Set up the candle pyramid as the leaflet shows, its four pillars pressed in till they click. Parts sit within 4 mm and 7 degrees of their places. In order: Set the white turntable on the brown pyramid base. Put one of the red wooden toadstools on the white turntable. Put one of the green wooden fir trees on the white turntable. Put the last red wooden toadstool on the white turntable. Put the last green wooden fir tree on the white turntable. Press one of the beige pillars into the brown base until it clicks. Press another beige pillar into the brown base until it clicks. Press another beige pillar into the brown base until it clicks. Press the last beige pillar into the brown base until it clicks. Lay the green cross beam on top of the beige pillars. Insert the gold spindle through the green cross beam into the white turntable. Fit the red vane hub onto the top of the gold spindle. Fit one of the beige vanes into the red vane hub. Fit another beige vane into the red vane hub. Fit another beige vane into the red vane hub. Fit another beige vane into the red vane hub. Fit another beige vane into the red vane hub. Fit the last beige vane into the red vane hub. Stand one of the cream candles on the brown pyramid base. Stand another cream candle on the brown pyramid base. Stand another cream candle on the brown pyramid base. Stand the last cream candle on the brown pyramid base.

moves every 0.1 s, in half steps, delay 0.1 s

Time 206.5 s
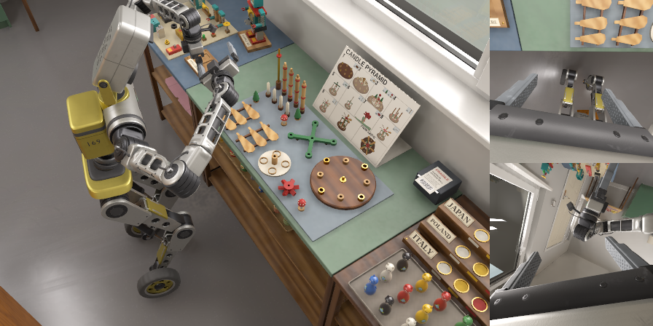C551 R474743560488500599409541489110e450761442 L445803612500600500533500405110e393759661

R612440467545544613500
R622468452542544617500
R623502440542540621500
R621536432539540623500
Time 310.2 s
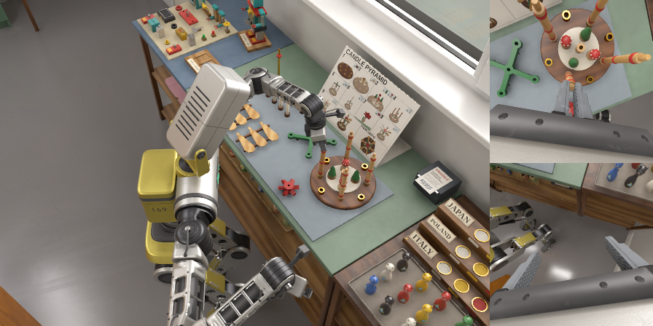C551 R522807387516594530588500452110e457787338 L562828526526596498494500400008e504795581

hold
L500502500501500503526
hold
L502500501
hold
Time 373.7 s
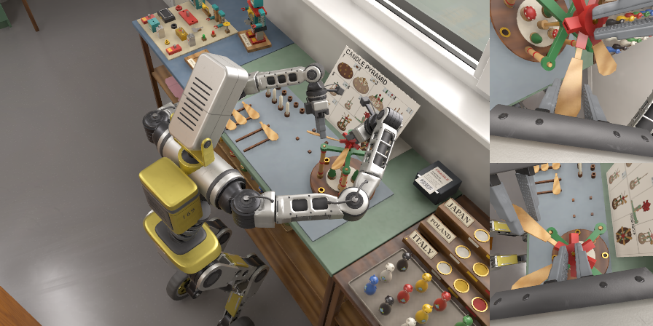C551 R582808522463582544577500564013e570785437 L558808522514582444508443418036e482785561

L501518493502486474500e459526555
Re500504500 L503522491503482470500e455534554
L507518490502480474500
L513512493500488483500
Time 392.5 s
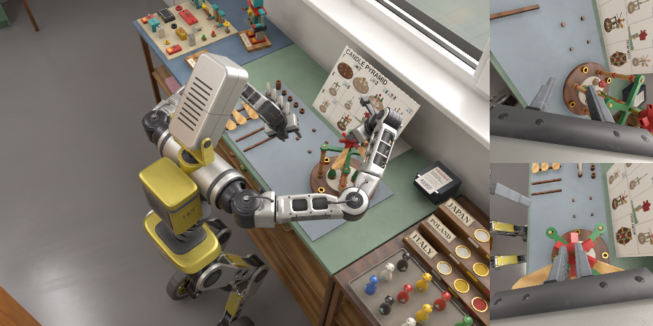C551 R582808522463582544577500564013e570785437 L532825538537588529593463494052e466781578

L430542577500478514500e442512535
L428542575500480514500e434514534
Re500504500 L430542574502480516500e434516531
L431538575503480514500e437514526
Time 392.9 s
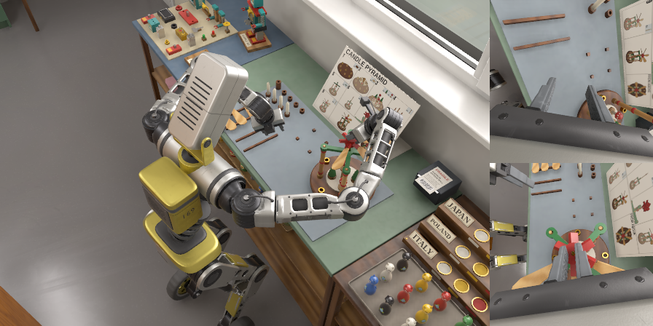C551 R582808522463582544577500564013e570785437 L517834555524591534596472508052e453785587

L430540574503480514500e433510524
L428544573500480514500
L431540573500480514500
L430540574502478513500
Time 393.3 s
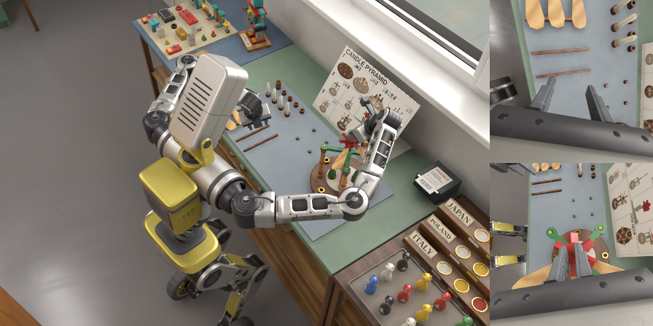C551 R582808522463582544577500564013e570785437 L502843570509592538596481522052e438788592

L430540574503478514500
L428540573503480514500
L430540571500480514500e442504503
L433540571502480513500
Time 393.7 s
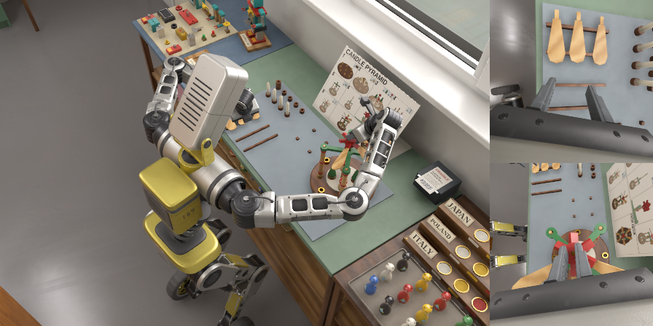C551 R582808522463582544577500564013e570785437 L486852586494592539593490537052e425792594

L437542567502482513500
L446542554502486510500
L459540541502488507500
L475532526500492506500
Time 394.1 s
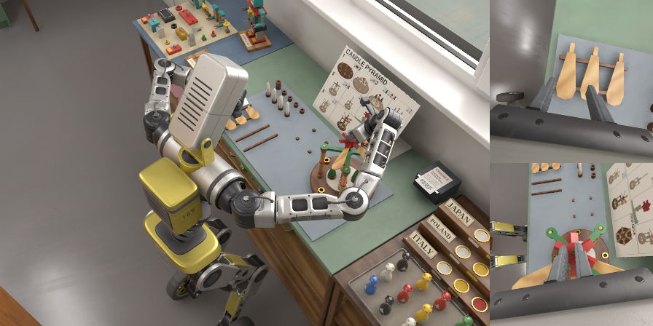C551 R582808522463582544577500564013e570785437 L473861600481590538587498549052e415793594

L490524513
L497516503
hold
hold
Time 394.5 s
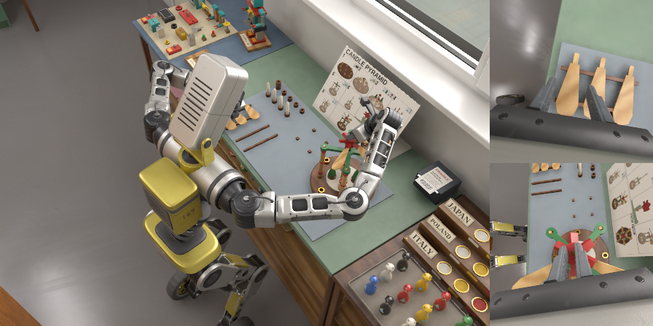C551 R582808522463582544577500564013e570785437 L469866604477590537586500552052e414795594

hold
L501500501500500500490
hold
hold
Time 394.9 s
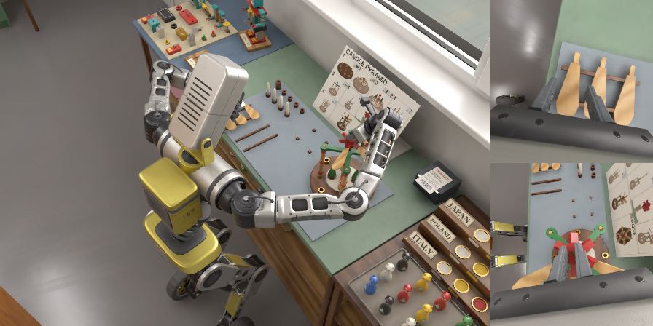C551 R582808522463582544577500564013e570785437 L469866604477590537586500552042e414796594

hold
L501504499
L504512498
L504520498500498500500
L504526498
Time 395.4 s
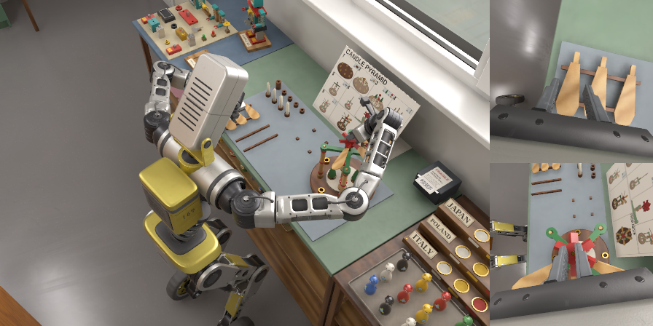C551 R582808522463582544577500564013e570785437 L470868604477590537586500552042e415797593

L501526499
L500518500
L500510500
hold
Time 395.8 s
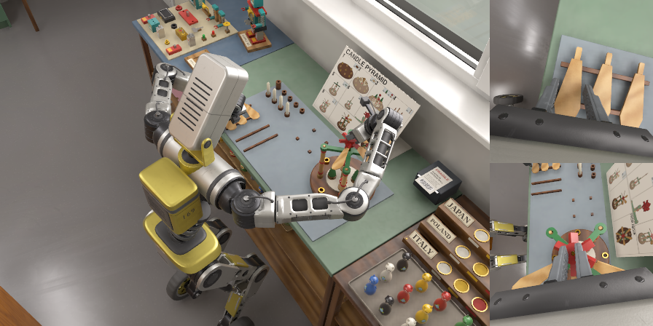C551 R582808522463582544577500564013e570785437 L470872603477590537585500552042e416798593

hold
hold
L501500501500500500484
hold
hold
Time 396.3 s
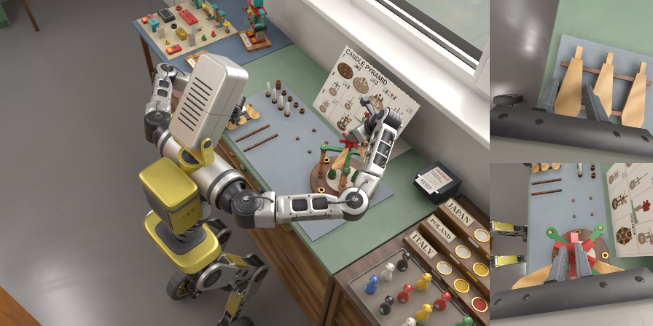C551 R582808522463582544577500564013e570785437 L470873603477590537585500552036e416798593

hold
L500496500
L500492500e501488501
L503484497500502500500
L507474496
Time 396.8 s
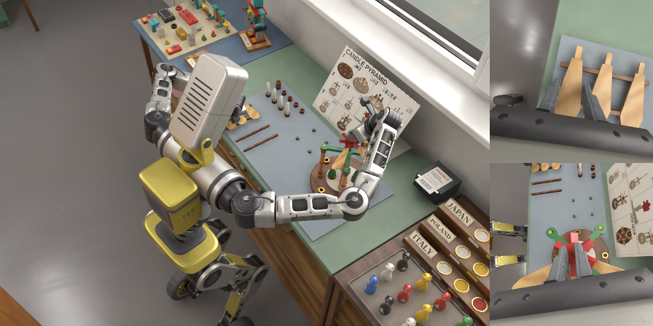C551 R582808522463582544577500564013e570785437 L470872604477590537585500552036e416797593

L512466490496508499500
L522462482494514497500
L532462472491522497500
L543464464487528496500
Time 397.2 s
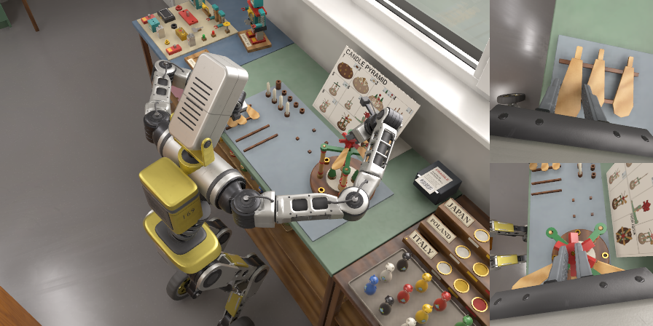C551 R582808522463582544577500564013e570785437 L473865601480591537588500547036e416795594

L550466459486532495500
L553468456484534493500
L554468455484534493500
L553468456484534493500e524484501
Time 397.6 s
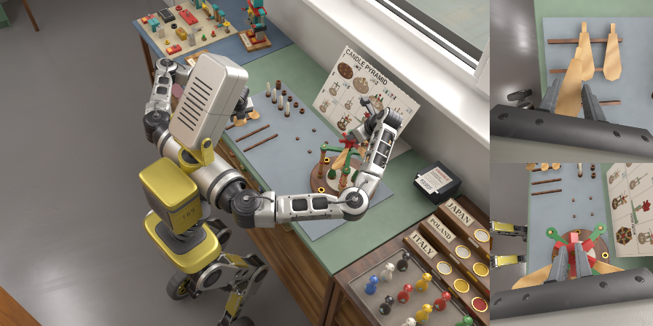C551 R582808522463582544577500564013e570785437 L484857591493595529597500523036e420792594

L553468456484534493500
L551468455486534495500
L551468455486534495500
L551466455486534492500
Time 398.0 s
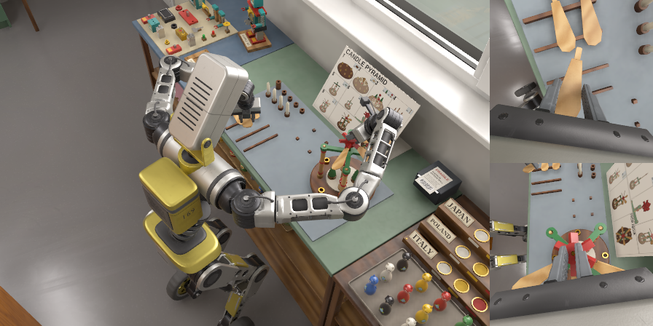C551 R582808522463582544577500564013e570785437 L494851583502598520600498501036e424790594

L551466455486534492500
L550466453484534493500
Re500500500 L550468453484534493500e535488495
L550468453484534493500
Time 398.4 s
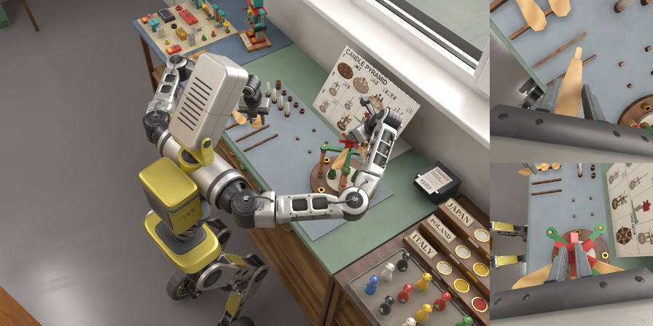C551 R582808522463582544577500564013e570785437 L506842571512599506596490473036e433788593

L550466453486534495500
L550466453486534495500
L550466453484534493500
L550466453484534493500
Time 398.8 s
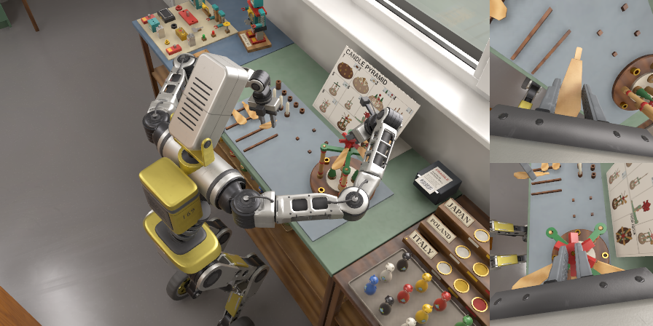C551 R582808522463582544577500564013e570784437 L515836563515599494587484454036e439787592

L550466453486534492500
L547466454486534492500
L547466454484534493500
L547466454486534495500e550490476
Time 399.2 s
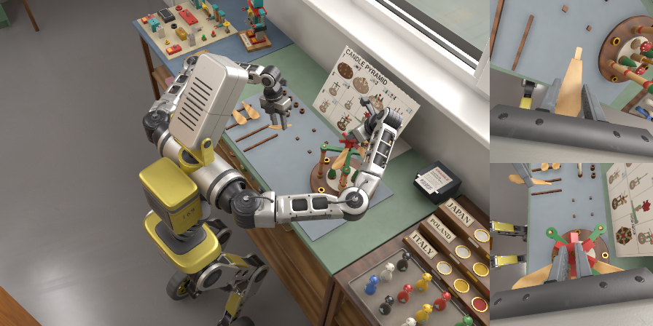C551 R582808522463582544577500564013e570784437 L525828552517596478572473436036e449787589

L547466454486534495500
L547464454486534492500
L547464454486534492500
L546466455484534493500
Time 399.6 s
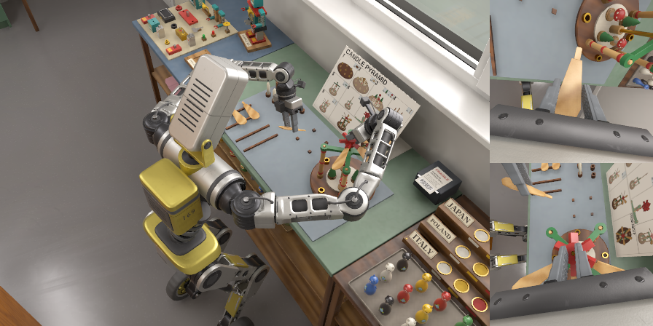C551 R582808522463582544577500564013e569785437 L535821542514592464552462423036e460785583

L546464455486534495500
L546466455486534495500
L546466455487534493500
L546470458487532493500
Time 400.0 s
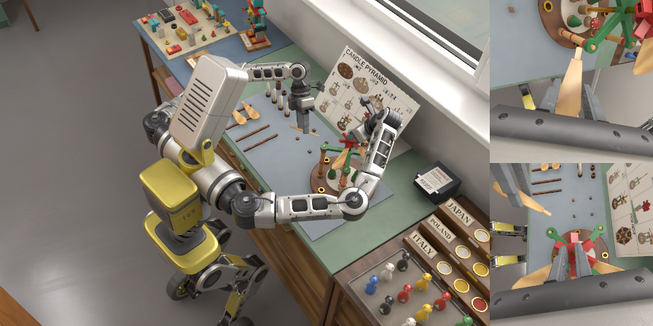C551 R582808522463582544577500564013e569785437 L545813532506587451529452418036e473784573

L543476464489526495500
L539486471490520496500
L531494482494512497500
L522500491
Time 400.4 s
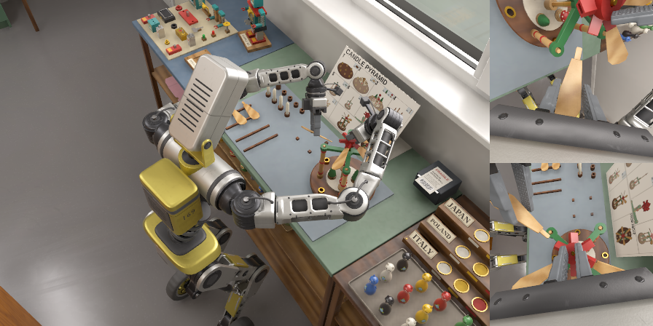C551 R582808522463582544577500564013e569785437 L553808524499582443511443418036e484781557

L513504498
L506502500501500499500
hold
hold
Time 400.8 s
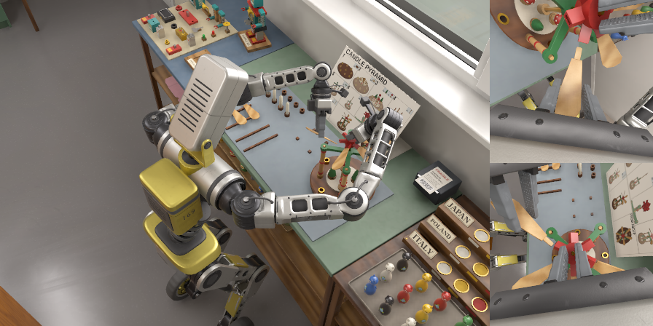C551 R582808522463582544577500564013e569785437 L556808523498582443508443418036e487780551

hold
L503500503498498496500
L506498503500496492500
L506498503498496493500
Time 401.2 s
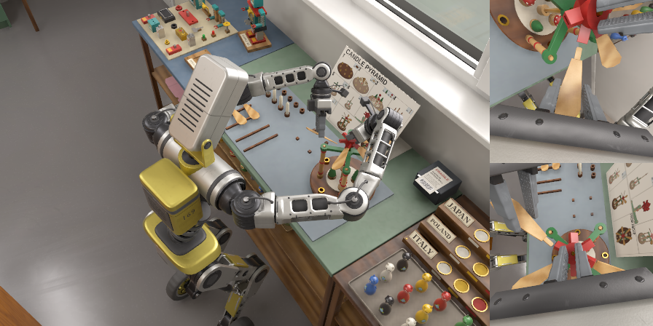C551 R582808522463582544577500564013e569785437 L557808523500582443508443418036e487780553

L506498503
L506498503
L504496501
L506496503
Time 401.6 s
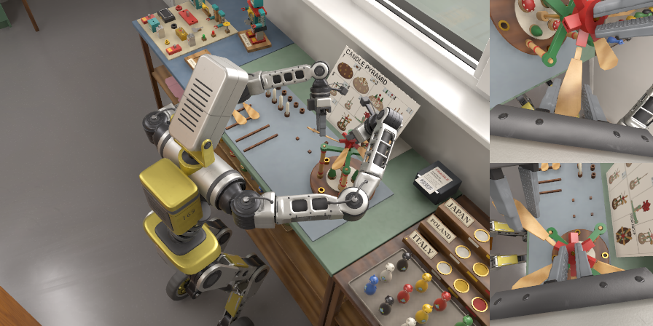C551 R582808522463582544577500564013e569785437 L558807523503581442507442419036e486780554

L507498504501498499500
L506504500503494491500
L501510496502488483500
L498512493502486480500
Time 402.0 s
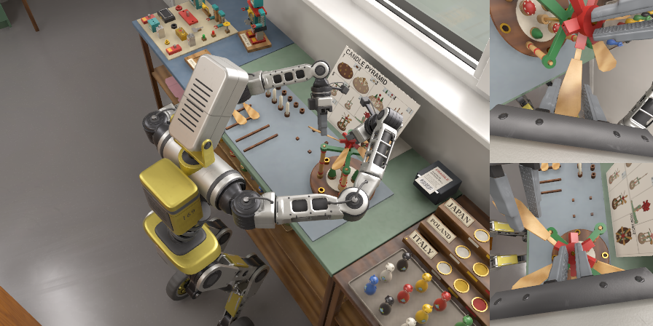C551 R582808522463582544577500564013e569785437 L559807523506582443507443418036e486780555

L498508496501490487500
hold
hold
hold
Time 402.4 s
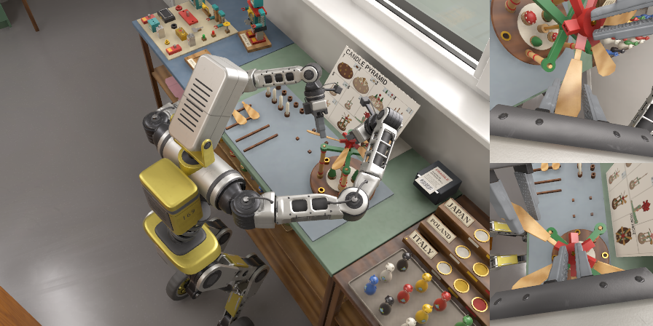C551 R582808522463582544577500564013e569785437 L558808523518581444507443418036e480784564

L501508496501490487500
L503516491502480474500
L504520490503478467500
L508518488503480470500
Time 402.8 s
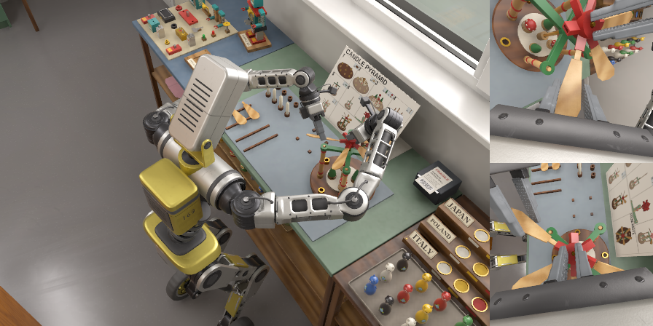C551 R582808522463582544577500564013e569785437 L558810521533579448508443418036e476787569

L511512491502488483500
L515506495500494494500
L515502490500484500500e504490496
L509500479500472500500e500478500
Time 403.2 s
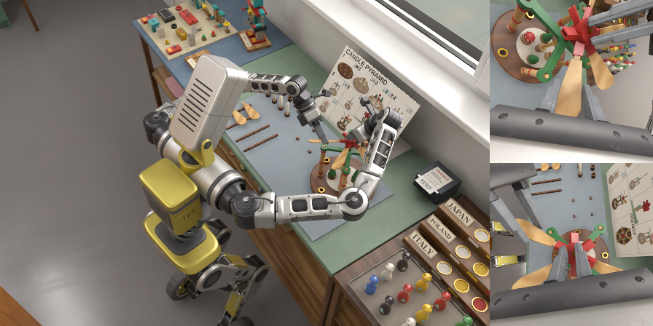C551 R582808522463582544577500564013e569785437 L561812520546575452509443419036e472791574

L506498473500466500500
L506500473499466499500
L509500473499466499500
L512500473497466500500
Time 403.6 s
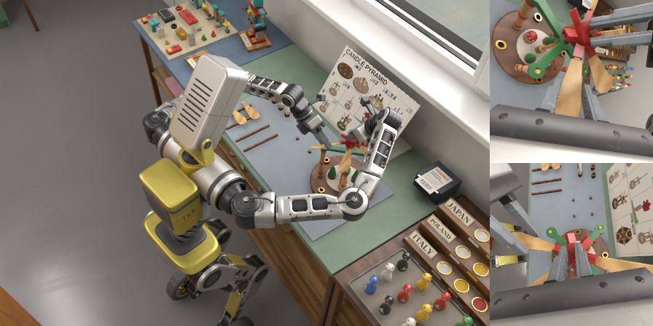C551 R582808522463582544577500564013e569785437 L562812514557575466529443423036e473786573

L513498474499464501500
L513498474500464500500
L515500476500466500500
L516500477499466499500e527476463
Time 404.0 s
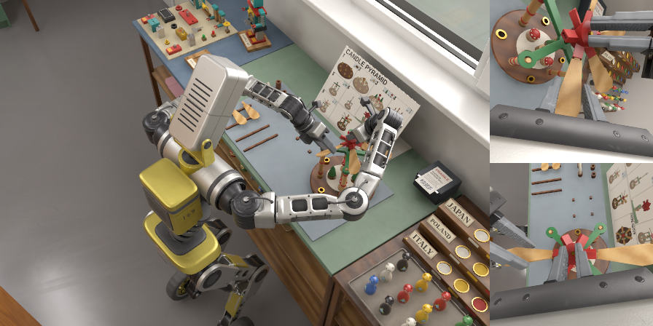C551 R582808522463582544577500564013e569785437 L565812509563575482549443434036e477781568

L519500480499464499500e527474457
L519500480500464500500
L521500481500466500500
L524498484500466500500
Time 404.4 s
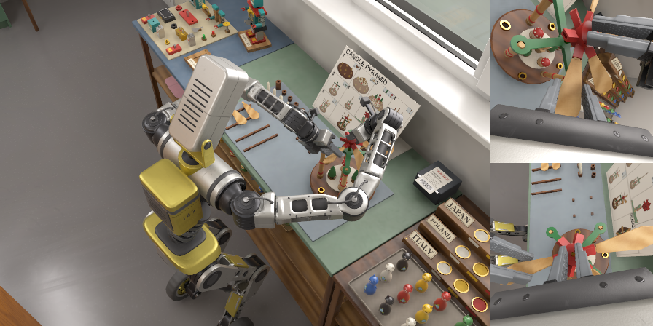C551 R582808522463582544577500564013e569785437 L569812504566575499565443449036e483777559

L525500485500466500500
L524500487500468500500
L515500495499480499500
L509500503
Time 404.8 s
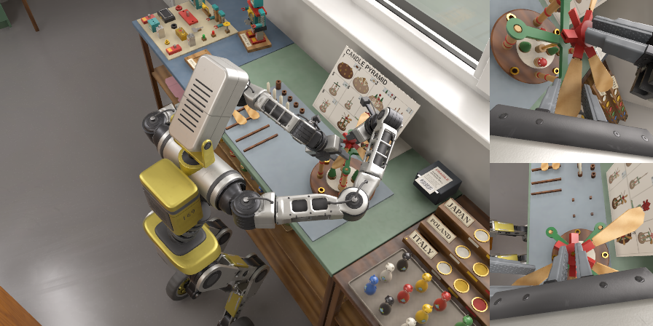C551 R582808522463582544577500564013e569785437 L574812501564576515575443466036e489775546

L504500507
hold
hold
L502502504501500501516
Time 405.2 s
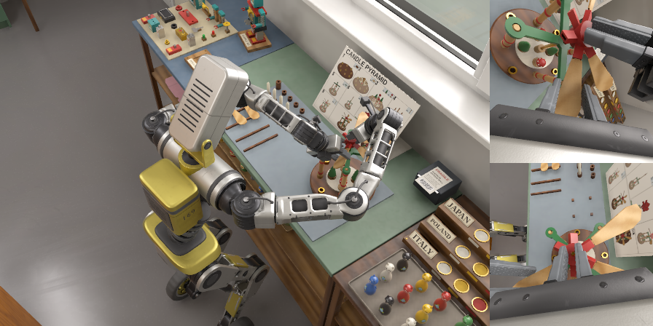C551 R582808522463582544577500564013e569785437 L574812501564575515575443467036e489775545

hold
hold
hold
L499500499
L496494499
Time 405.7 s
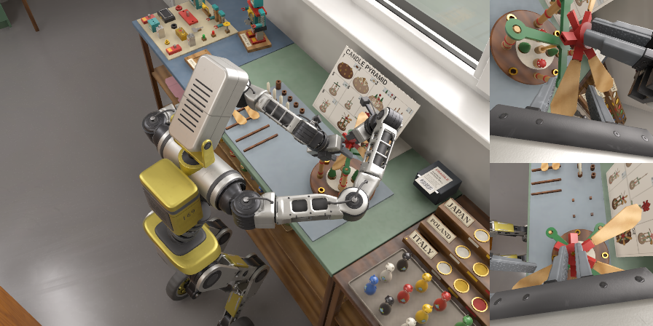C551 R582808522463582544577500564013e569785437 L574812502564576515575443467052e489775545

L489486497
L477478498
L468476502499498501500
L458484515499494504500e484480526
